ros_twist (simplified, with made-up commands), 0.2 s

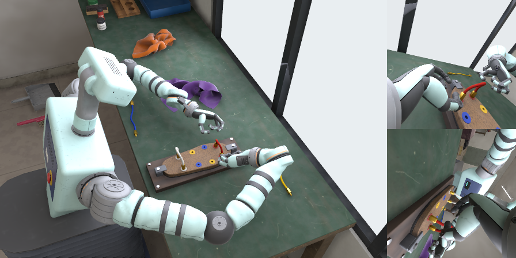R 551 -139 93, 1 85 -53, -100 1 0, 15, tips 14 20 90, 14 59 92, 5 37 62. L 556 -15 76, -12 -94 -31, -99 12 0, 15, tips 15 -20 91, 14 -59 92, 6 -37 63. Base. Camera 149 -820 1084, 25 62 -74, 93 -38 0

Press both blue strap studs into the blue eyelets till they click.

right_twist: {linear: {x: -0.012, y: -0.058, z: 0.102}, angular: {x: -0.02, y: 0.01, z: -0.02}}
right_gripper: {position: 0.015}
right_thumb: {thumb_x: 0.000, thumb_y: 0.000, thumb_z: 0.000}
right_index: {index_x: 0.000, index_y: 0.000, index_z: 0.000}
right_middle: {middle_x: 0.000, middle_y: 0.000, middle_z: 0.000}
left_twist: {linear: {x: -0.011, y: 0.134, z: 0.135}, angular: {x: 0.04, y: 0.27, z: 0.20}}
left_gripper: {position: 0.015}
left_thumb: {thumb_x: 0.000, thumb_y: 0.000, thumb_z: 0.000}
left_index: {index_x: 0.000, index_y: 0.000, index_z: 0.000}
left_middle: {middle_x: 0.000, middle_y: 0.000, middle_z: 0.000}
cmd_vel: {linear: {x: 0.000, y: 0.000}, angular: {z: 0.00}}
